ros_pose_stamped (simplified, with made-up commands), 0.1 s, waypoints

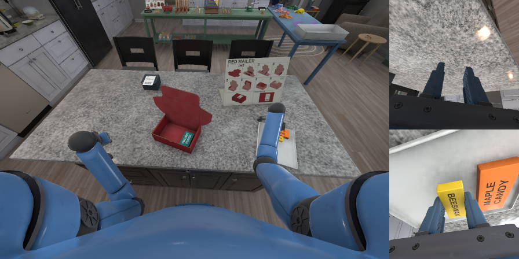R 540 -509 1060, -15 -38 -91, 91 -42 2, 36. L 427 459 1177, 45 32 -84, -57 82 0, 34. Base. Head 0 55. Camera 103 -1 1758, 57 0 -82, 0 -100 0
right_pose: {position: {x: 0.5397, y: -0.5088, z: 1.0601}, orientation: {x: 0.827, y: 0.523, z: -0.169, w: 0.121}}
right_gripper: {position: 0.0361}
left_pose: {position: {x: 0.4273, y: 0.4586, z: 1.1770}, orientation: {x: -0.289, y: 0.913, z: 0.087, w: 0.273}}
left_gripper: {position: 0.0345}
base: {forward: 0.0000, left: 0.0000, turn_left: 0.000}
head: {pan: 0.001, tilt: 0.961}

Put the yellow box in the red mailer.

right_pose: {position: {x: 0.5173, y: -0.4421, z: 1.1120}, orientation: {x: 0.781, y: 0.578, z: -0.125, w: 0.201}}
right_gripper: {position: 0.0344}
left_pose: {position: {x: 0.4268, y: 0.4593, z: 1.1768}, orientation: {x: -0.289, y: 0.913, z: 0.087, w: 0.273}}
head: {pan: 0.008, tilt: 0.959}
